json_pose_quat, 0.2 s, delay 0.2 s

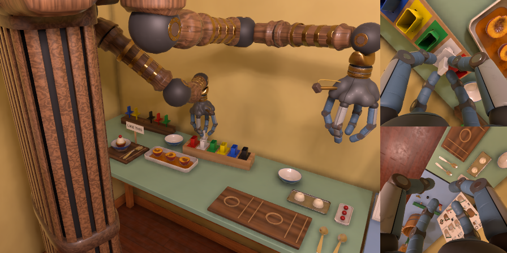R 554 -549 470, 0 0 -100, 100 9 0, 55, tips 0 -37 179, 27 0 179, 0 37 179, -27 0 179. L 669 215 139, 4 -8 -100, -88 -47 0, 29, tips 0 25 179, 32 0 179, 0 -24 179, -20 0 179. Base. Camera -351 -918 898, 57 70 -43, 78 -63 1
{"right": {"position": [0.554, -0.549, 0.470], "rotation": [0.000, -0.674, -0.739, -0.001], "gripper": 0.055, "thumb": [0.000, -0.037, 0.179], "index": [0.027, 0.000, 0.179], "middle": [0.000, 0.037, 0.179], "ring": [-0.027, 0.000, 0.179]}, "left": {"position": [0.669, 0.215, 0.139], "rotation": [0.023, 0.856, -0.515, 0.036], "gripper": 0.029, "thumb": [0.000, 0.025, 0.179], "index": [0.032, 0.000, 0.179], "middle": [0.000, -0.024, 0.179], "ring": [-0.020, 0.000, 0.179]}, "base": [0.000, 0.000, 0.000]}

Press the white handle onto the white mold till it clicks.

{"right": {"position": [0.554, -0.548, 0.470], "rotation": [0.001, -0.674, -0.739, -0.001], "ring": [-0.028, 0.000, 0.179]}, "left": {"position": [0.671, 0.213, 0.140], "rotation": [0.000, 0.864, -0.504, -0.002], "gripper": 0.030, "thumb": [0.000, 0.024, 0.178], "index": [0.033, 0.001, 0.179], "middle": [0.000, -0.025, 0.178], "ring": [-0.019, 0.000, 0.179]}}
